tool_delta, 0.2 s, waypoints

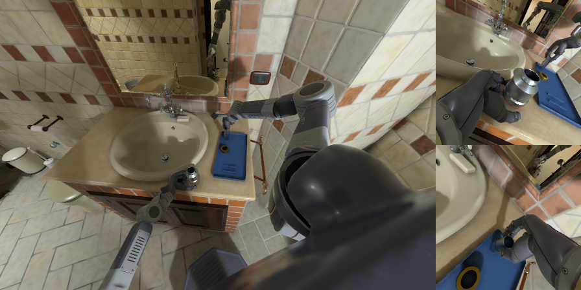R 53 583 649, 0 100 0, -16 0 99, 27, tips 15 24 125, 24 65 126, 6 67 125, -10 40 66, -21 40 59. L -131 643 347, 77 50 40, 46 0 -89, 48, tips 15 -3 124, 15 -90 126, 7 -43 74, -10 -40 66, -21 -39 59. Base. Head -35 48. Camera 671, 0 75 67, 100 0 0

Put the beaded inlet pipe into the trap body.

R500500500500500500484t501512497i499497499m500498498r500500497l500500498 L500500500t500500500i500499500m500500500r500500500l499500499 B500500500
